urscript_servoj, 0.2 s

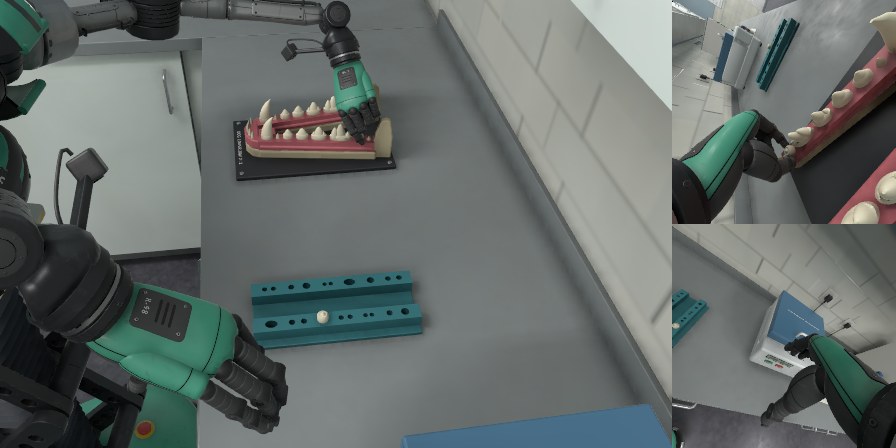R joints 69 70 -32 123 -105 98 -138, 426 -278 323, 0 0 -100, 100 0 0, 96, tips 15 -12 123, 21 106 124, 4 106 125, -13 107 122, -28 104 102. L joints 73 59 -76 50 127 -72 -114, 567 435 65, 36 0 -93, -4 100 -1, 7, tips 16 -31 125, 16 -63 126, 7 -44 66, -10 -41 59, -21 -40 53. Torso joints 330. Camera 537 -549 800, -1 70 -71, 100 4 3
servoj([1.2020, 1.2247, -0.5564, 2.1491, -1.8361, 1.7168, -2.4057]) # right
rq_move(0) # right
set_thumb([0.015, -0.012, 0.123]) # right
set_index([0.021, 0.106, 0.124]) # right
set_middle([0.004, 0.106, 0.125]) # right
set_ring([-0.013, 0.107, 0.122]) # right
set_little([-0.028, 0.104, 0.102]) # right
servoj([1.2821, 1.0262, -1.3259, 0.8730, 2.2081, -1.2526, -1.9965]) # left
rq_move(236) # left
set_thumb([0.016, -0.031, 0.125]) # left
set_index([0.016, -0.063, 0.126]) # left
set_middle([0.007, -0.044, 0.066]) # left
set_ring([-0.010, -0.041, 0.059]) # left
set_little([-0.021, -0.040, 0.053]) # left
set_torso([0.330])

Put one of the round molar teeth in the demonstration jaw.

servoj([1.2875, 1.0372, -1.3242, 0.8940, 2.2036, -1.2527, -1.9822]) # left
rq_move(218) # left
set_thumb([0.016, -0.026, 0.125]) # left
set_index([0.016, -0.070, 0.126]) # left
set_middle([0.007, -0.044, 0.068]) # left
set_ring([-0.010, -0.041, 0.061]) # left
set_little([-0.021, -0.040, 0.055]) # left
